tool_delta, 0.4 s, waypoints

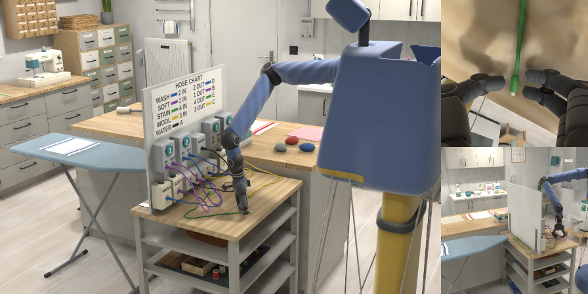R 87 1119 2367, 15 99 2, -9 -1 100, 26, tips 0 -25 159, 15 24 160, -15 23 160. Base. Camera 1134, -1 32 95, 100 2 0

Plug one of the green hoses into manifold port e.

R501500510500501500501t500500500i500500500m500500500 B500500500
